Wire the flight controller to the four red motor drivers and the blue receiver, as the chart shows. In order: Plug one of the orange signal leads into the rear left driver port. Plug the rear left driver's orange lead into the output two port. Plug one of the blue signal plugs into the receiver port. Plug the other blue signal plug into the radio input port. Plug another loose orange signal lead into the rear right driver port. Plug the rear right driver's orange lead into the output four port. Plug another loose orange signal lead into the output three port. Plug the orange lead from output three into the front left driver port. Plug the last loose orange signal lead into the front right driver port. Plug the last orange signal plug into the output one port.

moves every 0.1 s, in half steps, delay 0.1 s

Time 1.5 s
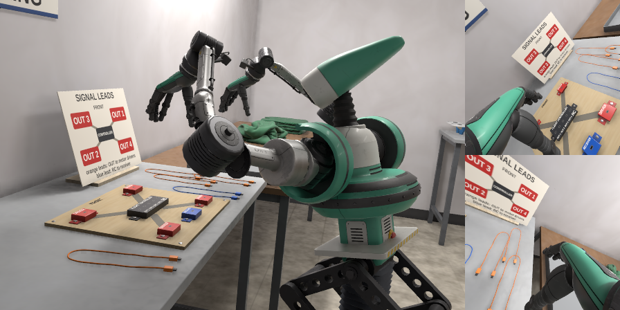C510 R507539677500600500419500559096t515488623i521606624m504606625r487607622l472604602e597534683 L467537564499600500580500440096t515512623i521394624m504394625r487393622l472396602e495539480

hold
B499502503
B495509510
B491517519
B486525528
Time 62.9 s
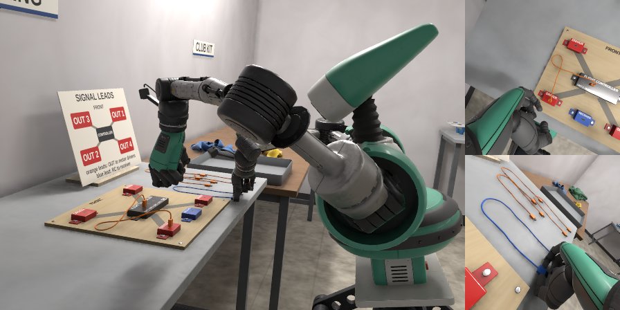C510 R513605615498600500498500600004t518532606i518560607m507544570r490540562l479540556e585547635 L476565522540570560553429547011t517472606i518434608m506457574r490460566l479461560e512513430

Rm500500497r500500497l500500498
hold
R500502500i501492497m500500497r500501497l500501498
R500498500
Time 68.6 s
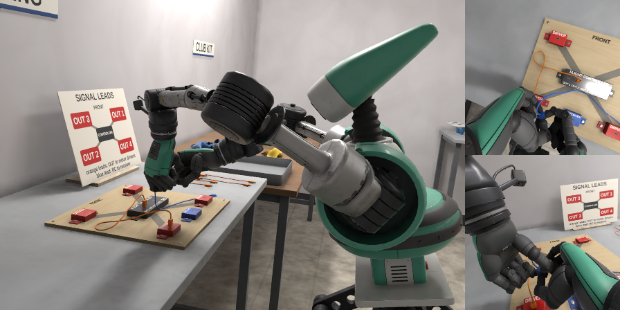C510 R469573534447571453425488565005t518533606i518560608m507545563r490542556l478542551e548538617 L473572535550568554553427543005t517467606i518438608m506457574r490460566l479461560e505516445

Lt500499500i501506500
Lt500498500i500506500
Lt500497500i500500499
Lt500497500i500499499
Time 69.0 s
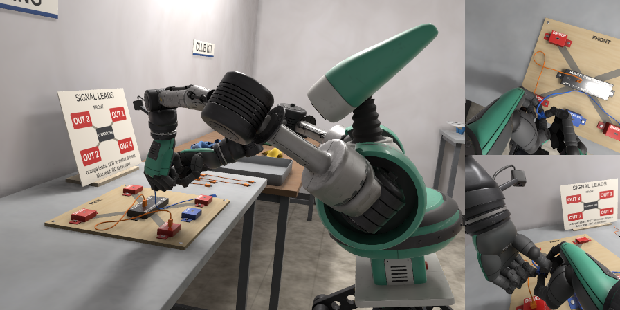C510 R469573534447571453425488565005t518533606i518560608m507545563r490542556l478542551e548538617 L472572535550568554553427543000t517465606i519444609m506457574r490460566l479461560e505516445

Lt500501500i500502499
Lt501493496i502512495m500500499r500500499l500500499
Lt502485490i504519488m500500497r500500497l500500497
Lt503479485i505522483l501500497
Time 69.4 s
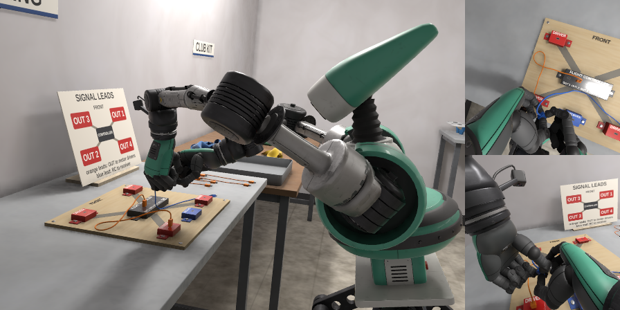C510 R469573534447571453425488565005t518533606i518560608m507545563r490542556l478542551e548538617 L472573535550568554553427543000t517464606i519444608m506457574r490460566l479461560e505516445

Lm500500497r500500497
Lt503478485i505522483m500500497r500500497l501499498
Lm500500497l500500498
Rt500504498i501494497 Lm500500497r500500497l500500498
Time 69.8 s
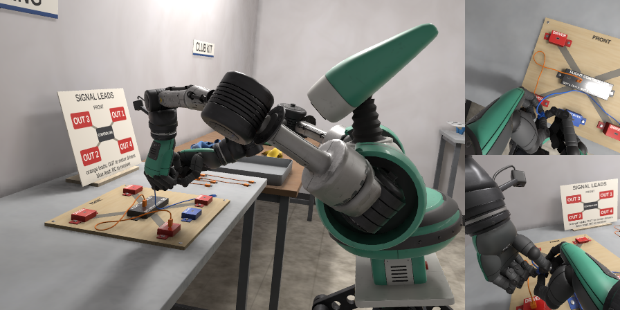C510 R469573534447571453425488565004t518533606i518559608m507545563r490542556l478542551e548538617 L473572535550568554553427543000t518463606i519445609m506457570r490460562l479461556e505516445

Rt500501499i500498499 Lm500500497r500500497l500500498
Rt500499500i500501500
Rt500498500i500501500 Li505523482m500500497r500499497l500499498
Rt500497500i500502500
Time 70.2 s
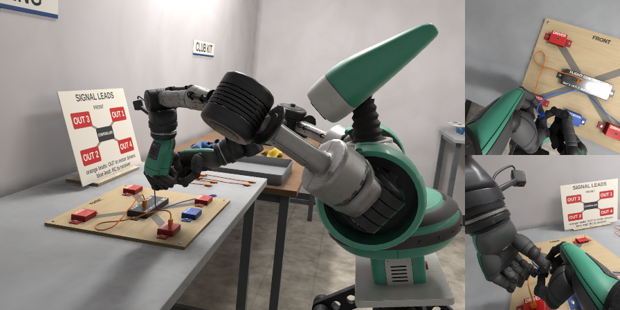C510 R469573534447571453425488565005t518533606i518560608m507545563r490542556l478542551e548538617 L472572535550568554553427543000t518463606i519445609m506457566r491460559l479460554e505516445

Rt500497501i500502500
Rt500495500i499507500m500500502r500499501l500499501 Lm500499498r499499499l500499499
Rt499490501i499511500m500499506r500497503 L500500500
Rt498487502i498515500m500498507r500498506l501498505
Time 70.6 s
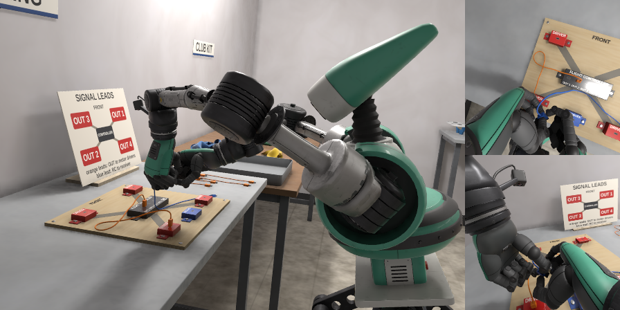C510 R469573534447571453425488565011t518528607i518564608m507545563r490542556l478541551e548538617 L473572535550568554553427543000t517463606i519445609m506456564r490459557l479459552e505516445

Rt498486507i498515507m499499507l501499504 Lm500499500r500498499l500499499
Rt497490506m499500505
Rr500500502l500500502
Rm500501502r500500502
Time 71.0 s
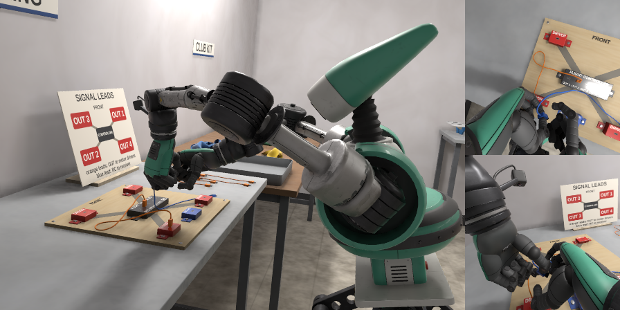C510 R469573534447571453425488565035t515513612i515582614m506543572r490540562l479540555e548538617 L472573535550568554553427543000t517463606i519445609m506455563r490457556l478458551e505516445

Rr500500502l500500502
R503498501t501500500r500500502l500500502
R507498508r500500502
R515498516l500500502
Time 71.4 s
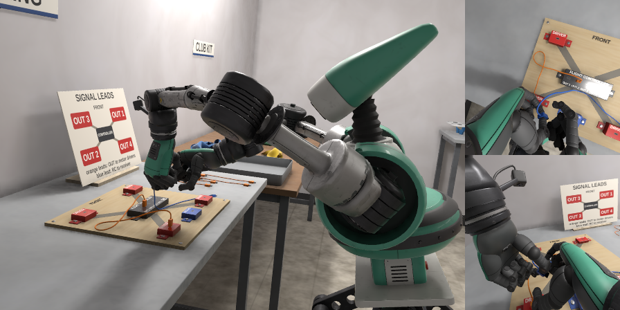C510 R469573534447571453425488565038t514511613i515583615m506544574r490540564l478540558e548538617 L472573535550568554553427543000t517463606i519445609m506455563r490457556l478458551e505516445

R524496527
R534496536502498499500
R537498544504492500500 L504500505499504503500
R535500546507486502500 L507502512498508507500
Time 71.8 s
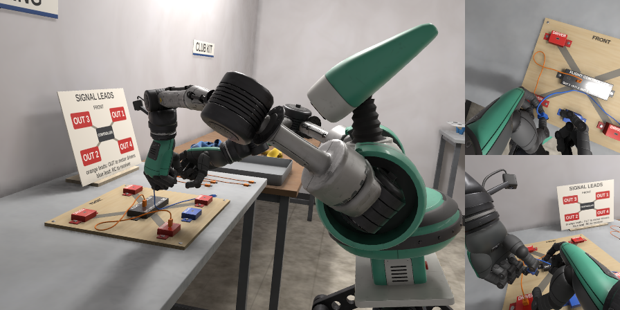C510 R474572539448571453425488565038t515511613i515583615m506544574r490540566l478540559e555538622 L472573535550568554553427543000t517463606i519445609m506455563r490457556l478458551e505516445

R531504546511478500500 L509504522497516514500
R531506546513472501500 L511504528495520521500
R528506545515470500500 L514504531494524524500
R530508544515468500500 L517504532492526524500e510480530
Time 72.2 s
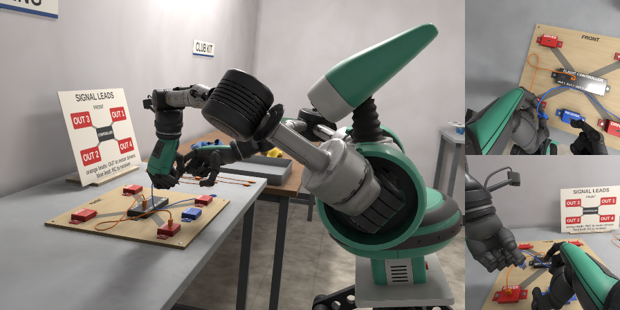C510 R481573549454574451416482552038t515511613i515583615m506544574r490540566l478540559e571542631 L474574539549574547564433538000t517463606i519445609m506455563r490457556l478458551e505515448

R530508544515468500500 L516506535492526524500e511480532
R531508546515468500500 L516508535495526526500e510482530
R528510545515468500500 L516508535495526526500
R528508545516468502500 L517506532493526526500
